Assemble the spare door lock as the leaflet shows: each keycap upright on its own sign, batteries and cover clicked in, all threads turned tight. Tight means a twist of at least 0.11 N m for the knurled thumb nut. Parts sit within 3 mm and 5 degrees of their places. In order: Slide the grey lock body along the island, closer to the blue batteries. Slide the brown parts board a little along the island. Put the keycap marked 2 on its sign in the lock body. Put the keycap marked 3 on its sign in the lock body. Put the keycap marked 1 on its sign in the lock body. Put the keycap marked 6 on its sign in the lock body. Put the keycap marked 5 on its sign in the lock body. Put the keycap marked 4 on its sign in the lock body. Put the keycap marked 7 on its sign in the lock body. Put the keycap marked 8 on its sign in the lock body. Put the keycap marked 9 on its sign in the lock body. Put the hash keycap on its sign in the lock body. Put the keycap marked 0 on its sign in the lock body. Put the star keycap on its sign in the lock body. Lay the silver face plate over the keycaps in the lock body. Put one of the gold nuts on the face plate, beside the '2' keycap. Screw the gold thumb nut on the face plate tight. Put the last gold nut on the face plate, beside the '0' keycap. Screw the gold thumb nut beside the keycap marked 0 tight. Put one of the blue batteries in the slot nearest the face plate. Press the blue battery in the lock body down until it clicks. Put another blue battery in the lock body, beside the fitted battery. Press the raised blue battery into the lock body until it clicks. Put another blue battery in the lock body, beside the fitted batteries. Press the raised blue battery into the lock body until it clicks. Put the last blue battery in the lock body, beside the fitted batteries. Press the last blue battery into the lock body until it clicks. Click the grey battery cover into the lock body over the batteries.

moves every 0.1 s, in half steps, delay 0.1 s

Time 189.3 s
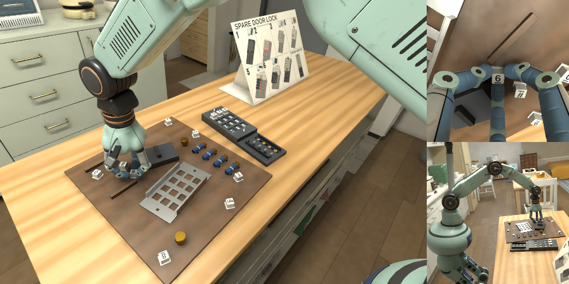C539 R454612356500600500412500548017t500484647i514508647m485508647e513497319

Rt500505497i493496496m506496496
Rm506497497
Rt500503499i496497498m503499499
hold
hold
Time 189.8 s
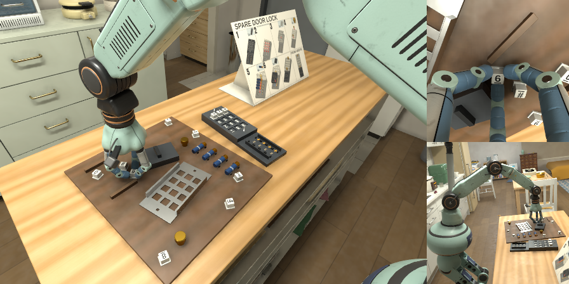C539 R454612356500600500412500548016t500484646i514508646m486508646e513497319

R500486500m504499498
R502468501500502500500
R508448506500508500500
R518440515500518500500m504498499
R539454540500540500500
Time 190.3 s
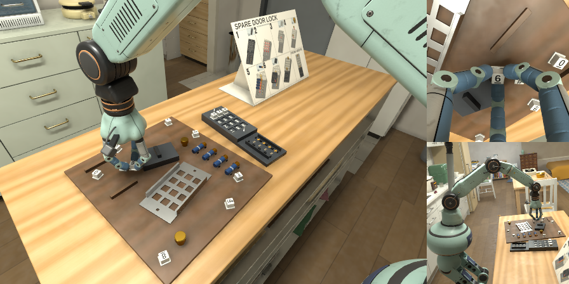C539 R455603357500600500415500552016t500484646i514508646m486508646e515493319

R561474564498564499500t500504499
R575490578498580499500i495497498m504498498
R583498585500590500500i495496497m505497497
R586500587500592500500t500504498i494496497m506497497
R588500591500592500500
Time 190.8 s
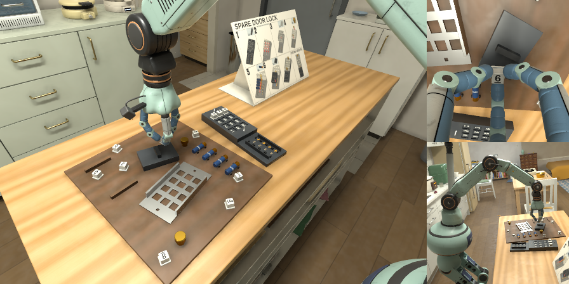C539 R474598377500600500468500595016t500484646i514508646m486508646e525487325

R585500589501590498500m505498498
R585500589501592498500
R588502588501594498500
R586500587500592500500
R586500587500592500500
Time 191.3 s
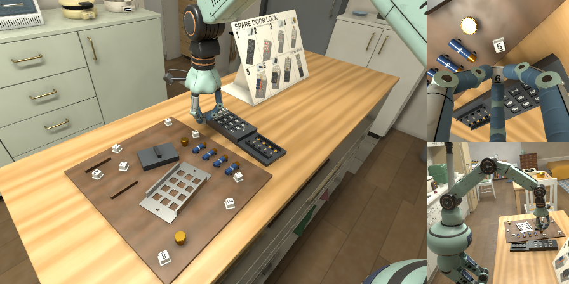C539 R498598401500600499553501585016t500484646i514508646m486508646e536490337

R586502587501590498500
R572512576501578498500
R558522561501564498500
R536526538501540498500
R516522516503516500500
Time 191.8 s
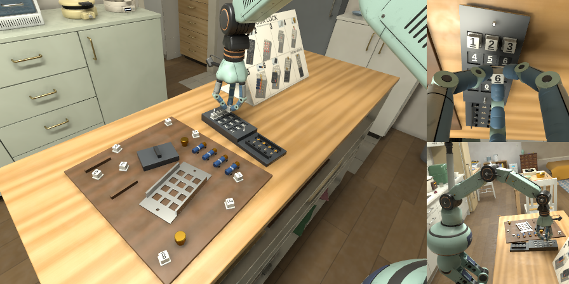C539 R517601422500600499596500528016t500484646i514508646m486508646e545499349

R503512503
R501504498500502500500
R500500500500500500500
hold
hold
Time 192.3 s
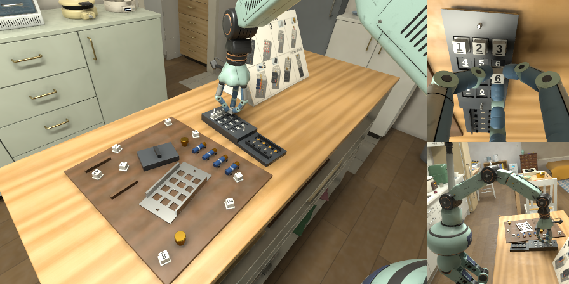C539 R518604423500600500597500524016t500484646i514508646m486508646e546501351

R499504502500502500500
R499510502
R499516502501502498500
R500518500
R500516500500500500500
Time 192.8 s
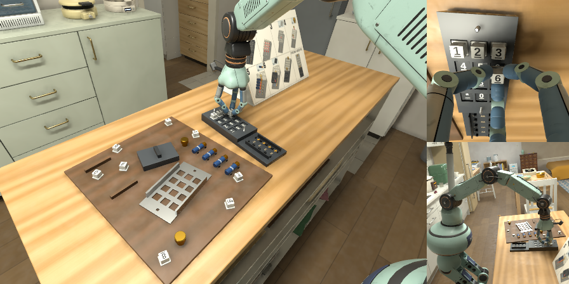C539 R518606423500600501597499522016t500484646i514508646m486508646e546502351

R500512500
R500506500
hold
hold
Rt500503499i496496498m504498498
Rt500501499i499499499m501499499
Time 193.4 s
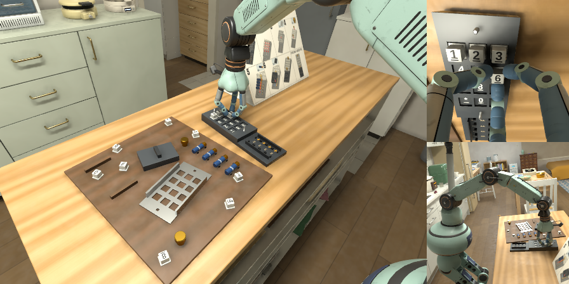C539 R518608423500600500597500522016t500484646i514508646m486508646e545504352

Rt500499500i501501500m499501500
Rt500497500i503502500m497502500
Rt500497500
hold
Rt500498500
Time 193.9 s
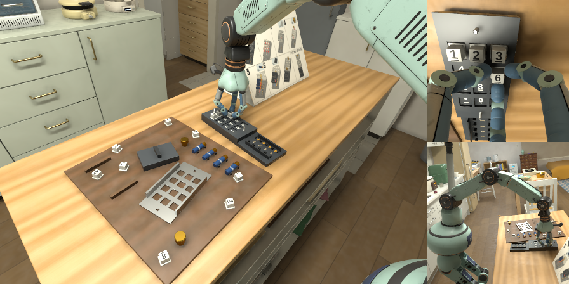C539 R518608423500600500597500522021t500482646i516509646m484509646e545503352

Ri501501500
R500498500m499501500
R500488500
R500474500t500499500i501501500
R498458496500494500500
R492452491500484500500
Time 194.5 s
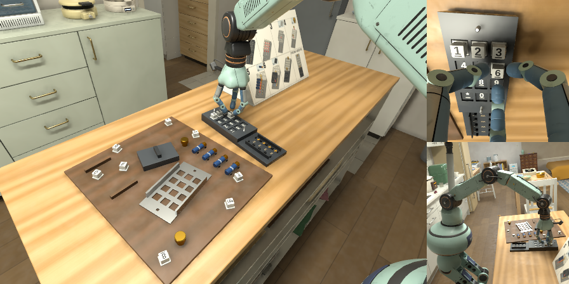C539 R518604423500600500597500523026t500479646i518511646m482510646e546502351

R477464481500462500500
R460486470498438499500m499500500
R449498461498420499500
R443500456500410500500
R445498454500408500500
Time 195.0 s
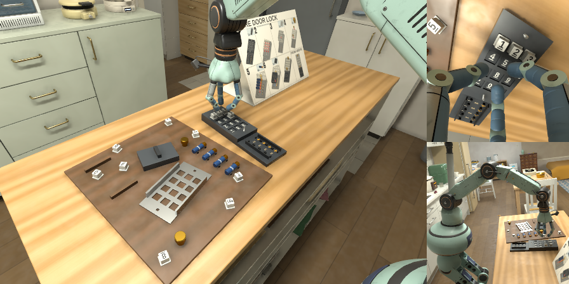C539 R508598415500600500572499570027t500479646i518511646m481511646e543496346

R445500454498408499500
R442502454497408500500
R445504457499412502500
R455514463499428502500
R468526473500446500500
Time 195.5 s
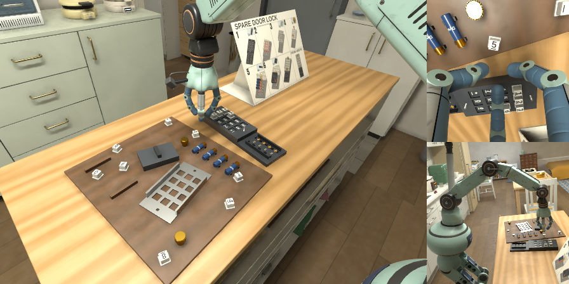C539 R493599403500600500494500600027t500479646i518511646m481511646e535493339

R482530485500468500500
R492526494
R498514499500498500500
R500504500
hold
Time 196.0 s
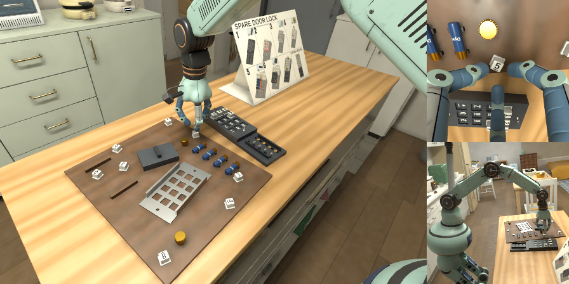C539 R490605400500600500474500597027t500479646i518511646m481511646e532496339

hold
R500506500
R500514500499502502500
R499524502499504502500
R499530502500504500500
R500526500500504500500
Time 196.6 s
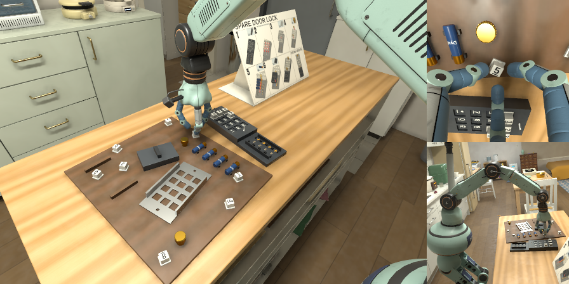C539 R490608400500600500476500597027t500479646i518511646m481511646e532498340

R500516500
R500508500500502500500
hold
R500500500
Rt500504500i496498500m503498500
hold
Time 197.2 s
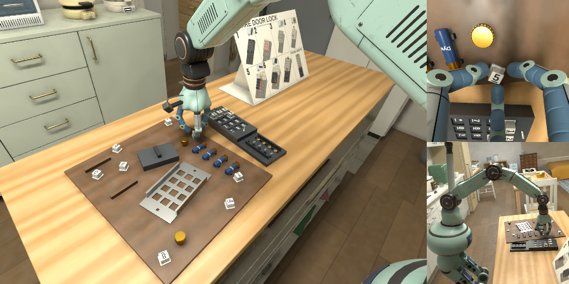C539 R490612400500600500478500598027t500479646i518511646m481511646e531500341

Rt500504500i496498500
Rt500504500i496497500m503498500
Rt500504500i496497500m503499500
Rt500504500i496497500m503498500
Rt500501499i498498498m502499499
Rt500504498i493496496m506497497
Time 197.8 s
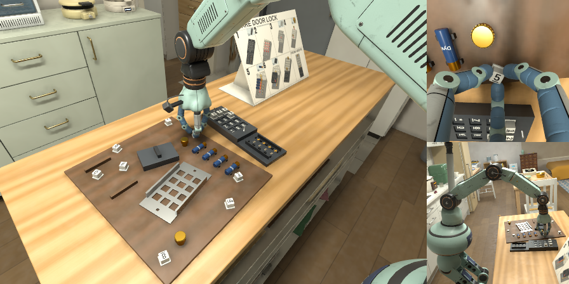C539 R490612400500600500478500598016t500485647i514508647m485508647e531500341

Rt500505497m507497496
Rm506497497
hold
hold
R500488500
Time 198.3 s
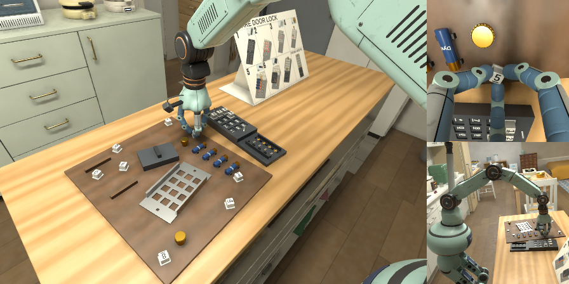C539 R490612400500600500478500598015t500485646i513508646m486508646e531500341

R502472501
R505450504500506500500
R509438508500514500500
R524450518500536500500
R540472530500558500500
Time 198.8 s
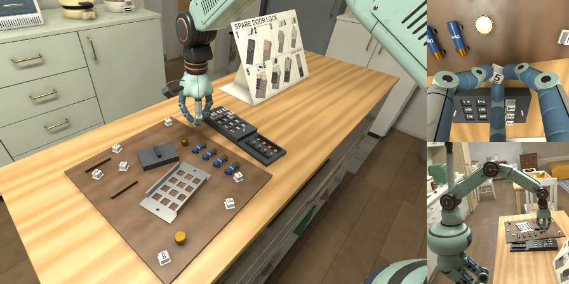C539 R491601401499600500487500599015t500485646i513508646m486508646e533495339

R552486541500574500500
R560496547500584500500
R561502548500586500500
R560502547500586500500
R549512538500572500500
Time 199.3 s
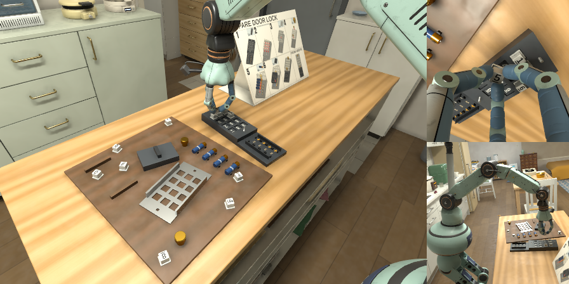C539 R506598413499600500558500582015t500485646i513508646m486508646e540494344

R538522532501558498500
R523524519501536498500
R511520509500516500500
R503512503
hold
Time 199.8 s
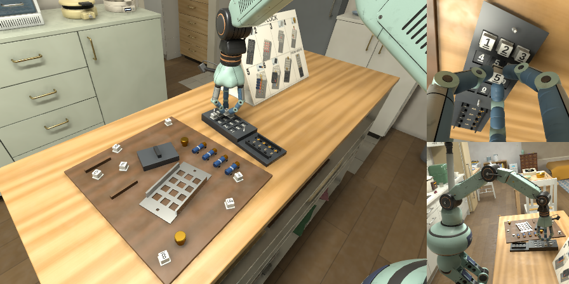C539 R514603419500600500584500554015t500485646i513508646m486508646e544499348

hold
hold
R498506499
R498510499501500498500
R498516499
R498520499
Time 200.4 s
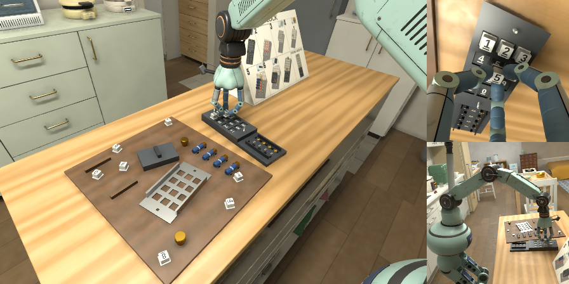C539 R514604419500600500584500554015t500485646i513508646m486508646e544500349

R500518500
R500512500
R500506500
hold
hold
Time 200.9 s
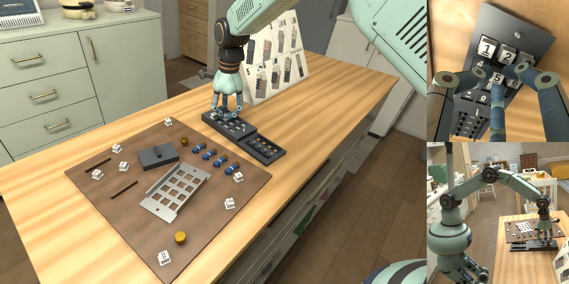C539 R513608419500600501584499554015t500485646i514508646m486508645e543501349

hold
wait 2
R500502500
R500500500
hold
R500502500
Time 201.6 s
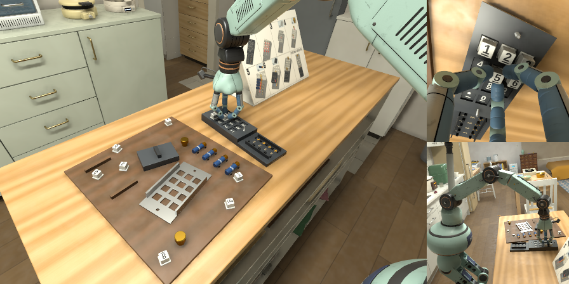C539 R513608419500600500584499554015t500485646i513508646m486508646e543502349

R500506500
Rt500503499i494497497m504498499
Ri493497497m505498498
hold
Rt500504498m506497497
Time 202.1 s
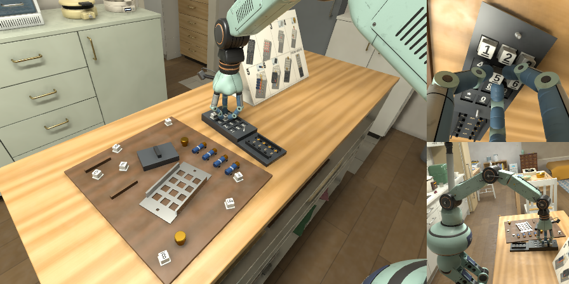C539 R513608419500600501584499554015t500485646i513508646m485508646e543502349

hold
Rt500503499i495498498m504498498
Rt500501500i498499500m501499500
Rt500499500i501500500m499501500
Rt500497500i503502500m497502500
Rt500496500i504502500m497502500
hold
R500502500m500501500
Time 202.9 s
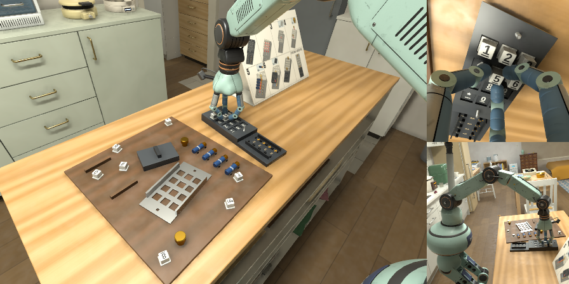C539 R513609419500600501584499554020t500481646i513508645m482509646e543502349

Ri504502501m501500500
R500502500i505503502
hold
R500500500i505503502
R500492500i506503502
R500478500i506503502m499500500
R499460494500494500500
R501450483498486499500t500499500i501500500
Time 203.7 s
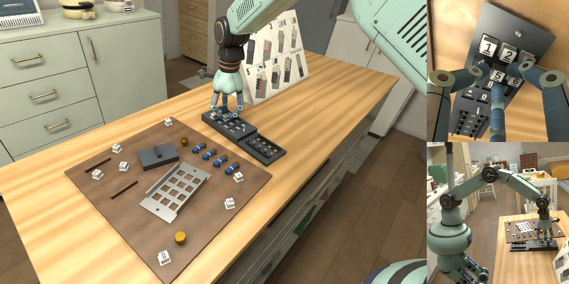C539 R513606419500600501584499554025t500480646i519511647m483510646e543500349

R500462456498468499500t500498500i499499499m499501500
R499480429499448502500
R498492405499428502500
R498498387498414499500
R497500381498410499500
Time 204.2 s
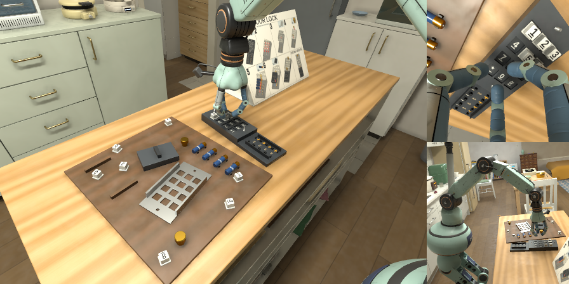C539 R513598403500600501556500583027t500479646i519511646m481510646e544485339

R499500382498410499500
R500500381498410499500
R499500382497410500500
R499500382497412500500
R498500384498412499500
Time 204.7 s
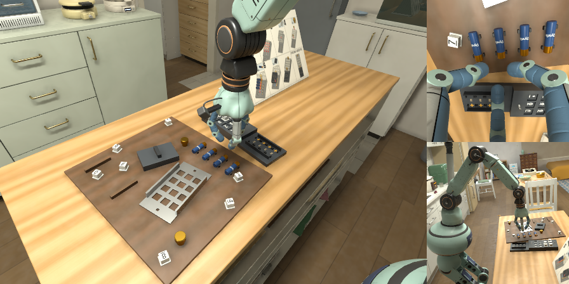C539 R513598370500600501473499596027t500479646i519511646m481510646e545470322

R499502382498410499500
R500504388498414499500
R499516408497430500500
R498528436497452500500
R500530466498474499500
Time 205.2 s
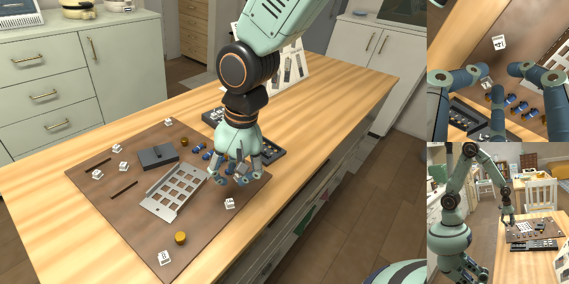C539 R513600340500600501412499548027t500479646i519511646m481511646e546462308

R499524486498490499500
R500514497
R500504500
hold
hold
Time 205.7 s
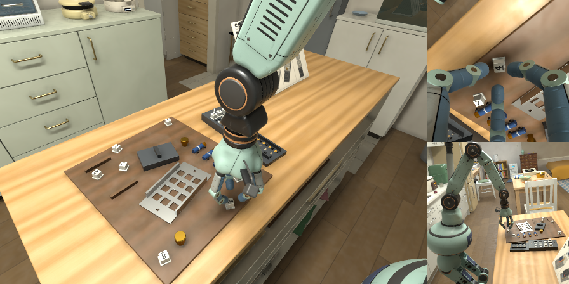C539 R513605335500600500407500537027t500479646i519511646m481510646e542464309

R499506502
R498514499
R498522499
R498528499
R498524499
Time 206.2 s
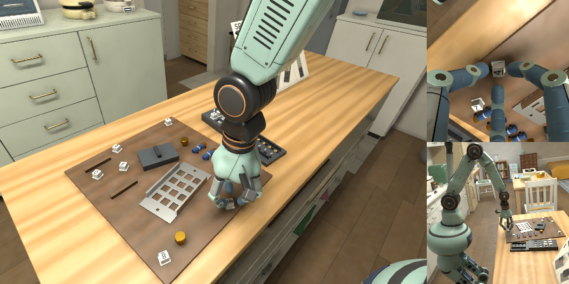C539 R513608335500600500407500537027t500479646i519511646m481510646e541466311

R498516499
hold
R500502500
Rt500504500i496498500m504498500
hold
Rt500504500
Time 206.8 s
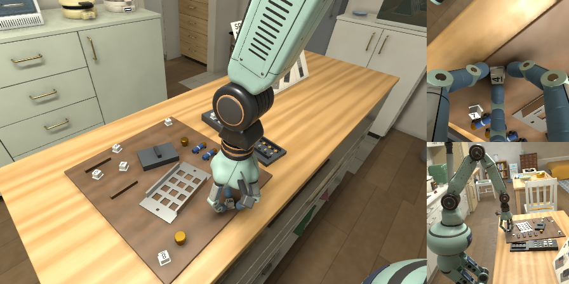C539 R513611335500600500407500537026t500479646i518510646m482510646e538469313

Rt500504500i496498500m504498500
Rt500504500i496498500m504498500
Rt500500501m502499500
Rt500502499i497498498m503498498
Rt500505497i494496496m507496496
Rt500506497
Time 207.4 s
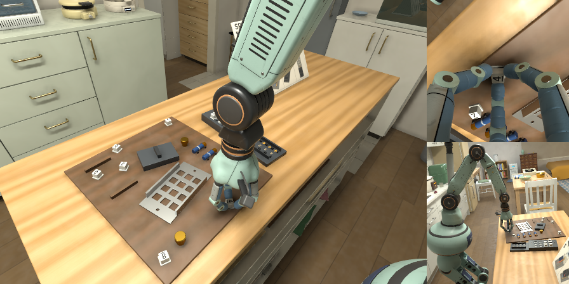C539 R513611335500600500407500537017t500483647i514508647m486508647e538468313

Rm506497497
hold
hold
R500484500
R500468503
R501448508500494500500
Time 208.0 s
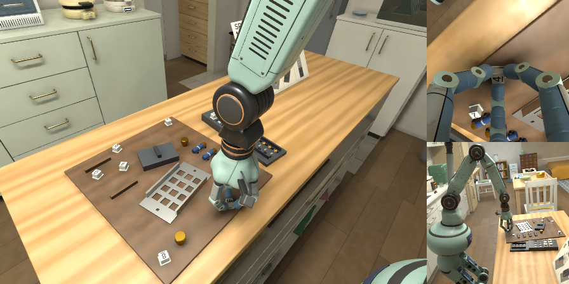C539 R512610335500600500407500537016t500484646i514508646m486508646e539468312

R499440523500482500500
R498454556500458500500
R497476588500436500500
R495492610500420500500
R496500621501408498500
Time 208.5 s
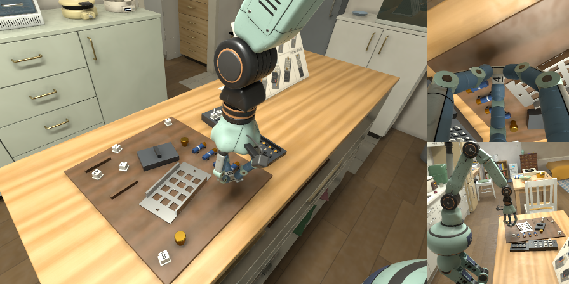C539 R512598347500600500400500508016t500484646i514508646m487508646e546464311

R496500624501404498500
R496500624500406500500
R495502625502406501500
R495502625503404500500
R496500624503406500500
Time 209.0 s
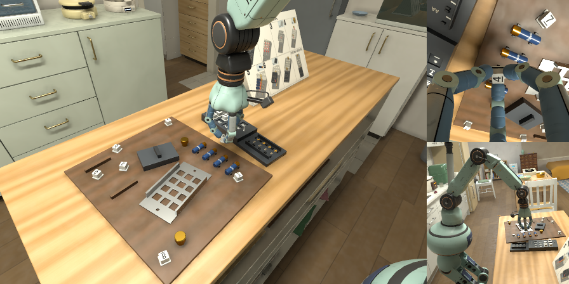C539 R511598381499600499432499427016t500484646i514508646m487508646e544475328

R494502623503406500500
R494512607503418500500
R497520588502434501500
R499524554502458501500
R500524526503478500500
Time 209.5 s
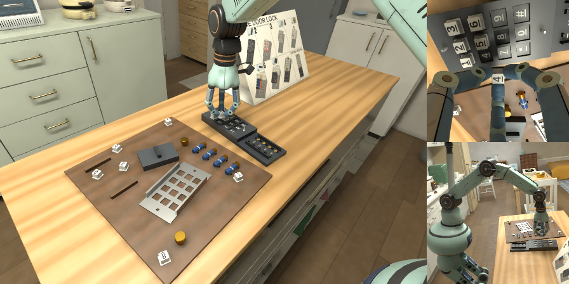C539 R509600412500600499505499400016t500484646i514508646m487508646e542494344

R498514506
hold
hold
Rm505496497
hold
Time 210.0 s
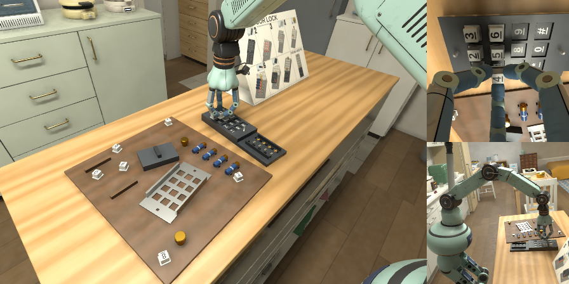C539 R509603415500600500514500401016t500484646i514508646m487508646e542498346

R497506500502502501500
R497510500
R500516500500502500500
R500518500
R500516500
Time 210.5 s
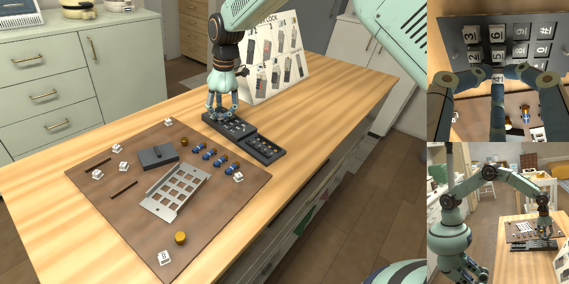C539 R509605415500600501513501401016t500484646i514508646m486507646e541499347

R500512500
hold
hold
hold
Rt500503499i497498499m502498499
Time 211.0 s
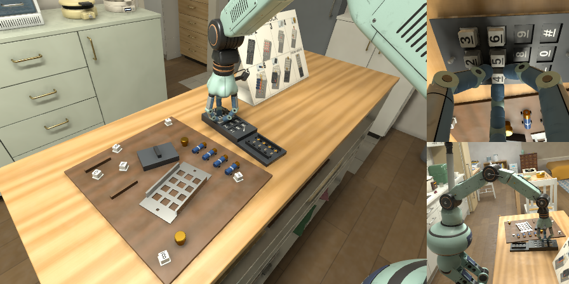C539 R509608415500600501513501401016t500484646i514508646m487507646e541500347

Rt500501500i499500500m501500500
R498500499t500498500i502501500m498501500
Rt500496500i503502500m497502500
hold
hold
hold
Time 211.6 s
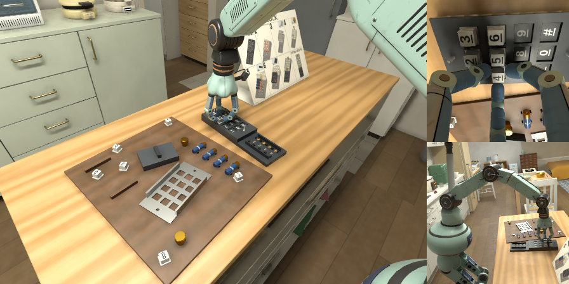C539 R509608415500600501513501401022t500481646i517510646m484509646e541500347

hold
hold
R501500498
R501494498t500498500
R501484498t500499500
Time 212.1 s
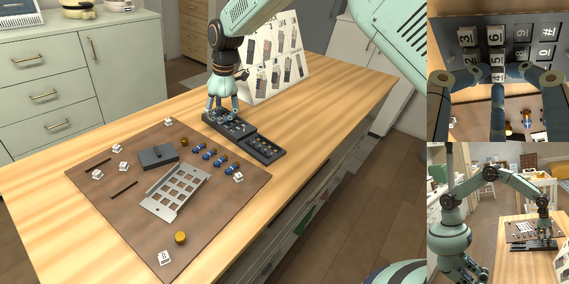C539 R509608415500600501513501401024t500480647i517510646m483510646e541500347

R500470497500502500500t500499500i501500500m499501500
R501454493500508500500
R504454480498522499500t500499500i501501500
R508470460497544500500m499501500
R511490439499566502500
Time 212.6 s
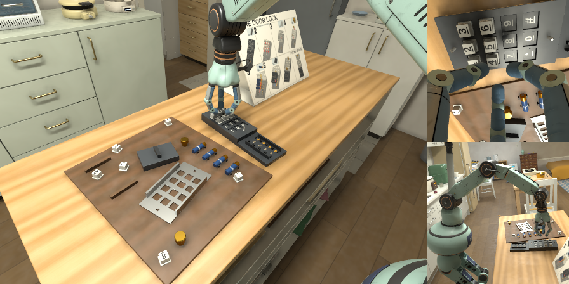C539 R510598411500600500500500400026t500479647i518510646m482510646e542493344

R514496423500582500500
R514498418500586500500
R514500418498588499500
R515500416497590500500
R515500416499592502500
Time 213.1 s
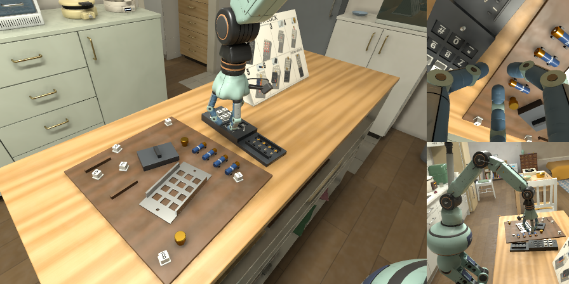C539 R513598390500600501429500430027t500478647i518511646m482511646e544479333

R515500416498592499500
R514500418498590499500
R514500418497590500500
R515502416497590500500
R513512431498576499500
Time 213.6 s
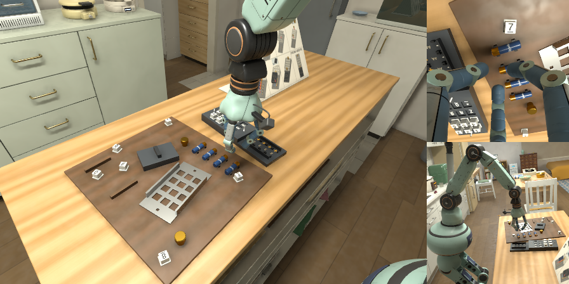C539 R518598366500600500400500509027t500478647i518511646m482511646e547468321

R509524448500558500500
R506530468499536502500
R503528484497518500500
R501520496
hold
